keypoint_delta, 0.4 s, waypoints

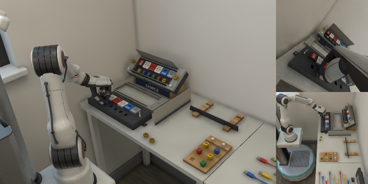R -247 867 1373, 16 99 3, 72 -14 68, 4, tips 22 49 177, 22 84 179, 9 64 89, -14 61 80, -31 59 72. Base. Camera 929, -4 52 85, 100 8 0

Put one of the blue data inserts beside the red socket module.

R518499499477500506471504500t501516495i503483494m500499500r500500500l501500500 B500500501
